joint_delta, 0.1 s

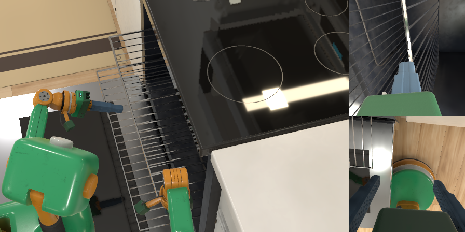R joints 110 -3 -86 77 -71 97 -99, 326 46 699, 0 0 -100, 0 -100 0, 80. L joints -26 38 77 75 102 -82 19, 283 494 627, 93 -14 -34, 34 -4 94, 0. Torso joints 462. Camera 125 -562 2036, 18 56 -81, 96 -28 2

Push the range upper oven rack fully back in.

R500500500500500500500500 L519511476499489519512500
